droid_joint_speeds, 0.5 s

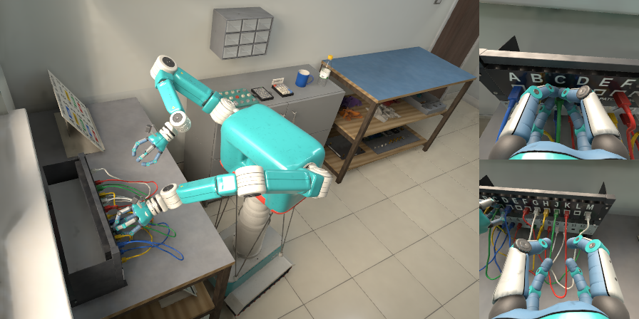R joints 121 79 -101 138 51 -72 -125, 501 -251 233, 83 -6 -55, -45 -67 -60, 36, tips 0 -25 124, 25 0 123, 0 24 123, -24 0 124. L joints 121 12 -125 66 41 -38 -103, 709 -55 169, 92 -20 -34, 11 -70 70, 8, tips 0 6 120, 7 0 120, 0 -15 122, -16 0 122. Torso joints 294. Base. Camera 992 663 1164, -58 -49 -66, -73 67 14

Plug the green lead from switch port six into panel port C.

[0.00, 0.00, 0.00, 0.00, 0.00, 0.00, 0.00, 0.72, 0.000, 0.000, 0.000, 0.000, 0.000, 0.000, 0.000, 0.000, 0.000, 0.000, 0.000, 0.000, 0.00, 0.00, 0.00, 0.00, 0.00, 0.00, 0.00, 0.74, 0.000, 0.017, 0.004, 0.021, 0.000, 0.006, 0.000, -0.025, 0.007, -0.025, 0.000, 0.008, 0.000, 0.000, 0.000, 0.000]
